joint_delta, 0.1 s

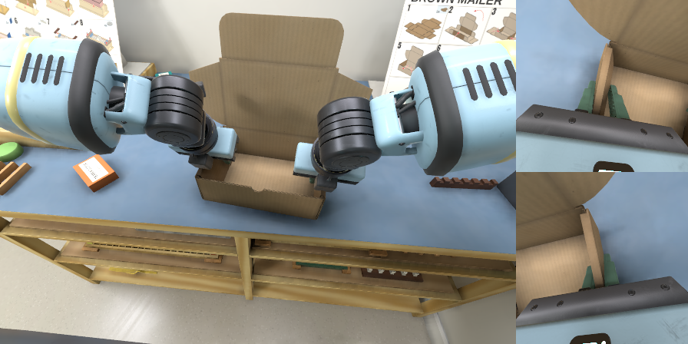R joints 143 24 -118 115 76 -68 101, 517 -96 901, 42 -5 -91, -12 -99 0, 9. L joints 136 35 -110 115 69 -66 80, 546 119 917, 48 -7 -87, -12 -99 2, 24. Torso joints 369. Base. Camera 204 6 1268, 66 6 -75, 8 -100 0

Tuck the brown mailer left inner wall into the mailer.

R498499493510473502519491 L496510492498497497491491 B500500500
